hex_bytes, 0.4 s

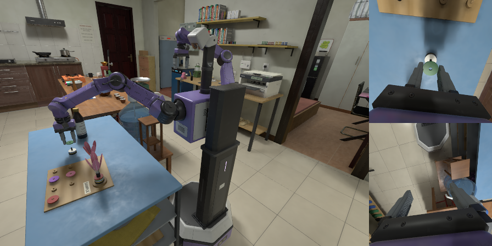R -19 147 1285, 0 100 0, -79 0 -61, 94. L -637 521 814, 0 100 0, -88 0 -48, 37. Base. Camera 604, 2 42 91, 100 -4 0

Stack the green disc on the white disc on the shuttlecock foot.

8008008008008008000007FA8008F5800800800FFF800800800
